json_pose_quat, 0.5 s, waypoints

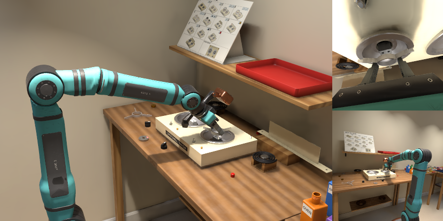R 663 -271 105, 61 -21 -76, 33 94 0, 53. Base. Camera -606 -1194 826, 67 64 -38, 69 -72 -1
{"arm": {"position": [0.663, -0.271, 0.105], "rotation": [0.338, 0.156, 0.926, -0.057], "gripper": 0.053}, "base": [0.000, 0.000, 0.000]}

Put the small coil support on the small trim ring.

{"arm": {"position": [0.661, -0.271, 0.094], "gripper": 0.043}}
